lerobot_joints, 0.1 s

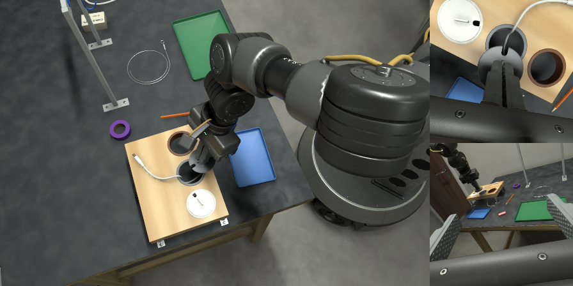R joints 48 54 -33 141 -35 -1 -82, 423 -97 292, 28 96 -7, 95 -28 -14, 110. L joints -21 122 3 117 -64 -1 16, 400 592 133, 12 30 -95, 92 -38 0, 2. Torso joints 626. Camera 203 814 843, 25 -34 -91, -84 -54 -2
{"right_j1.pos": 48.1, "right_j2.pos": 53.7, "right_j3.pos": -33.0, "right_j4.pos": 140.7, "right_j5.pos": -35.0, "right_j6.pos": -1.0, "right_j7.pos": -81.8, "right_grip.pos": 100, "left_j1.pos": -20.7, "left_j2.pos": 122.3, "left_j3.pos": 3.1, "left_j4.pos": 117.4, "left_j5.pos": -63.6, "left_j6.pos": -0.7, "left_j7.pos": 16.0, "left_grip.pos": 2, "t1.pos": 626.3}

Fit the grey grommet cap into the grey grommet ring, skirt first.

{"right_j1.pos": 48.1, "right_j2.pos": 53.7, "right_j3.pos": -33.0, "right_j4.pos": 140.8, "right_j5.pos": -35.0, "right_j6.pos": -1.1, "right_j7.pos": -81.7, "right_grip.pos": 100, "left_j1.pos": -18.8, "left_j2.pos": 119.6, "left_j3.pos": 1.2, "left_j4.pos": 116.0, "left_j5.pos": -61.7, "left_j6.pos": -2.5, "left_j7.pos": 5.2, "left_grip.pos": 0, "t1.pos": 626.1}
